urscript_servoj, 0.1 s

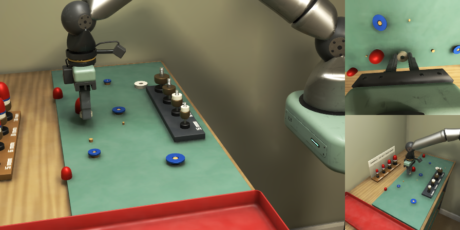R joints 29 51 41 78 -35 63 17, 655 -54 907, 0 0 -100, 0 100 0, 29. Torso joints 496. Camera 738 1160 1435, -22 -89 -41, -97 24 -1
servoj([0.5042, 0.8915, 0.7124, 1.3617, -0.6070, 1.1067, 0.2890])
rq_move(189)
set_torso([0.496])

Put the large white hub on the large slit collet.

servoj([0.6195, 0.7649, 0.7724, 1.5502, -0.5854, 1.0702, 0.2982])
rq_move(255)
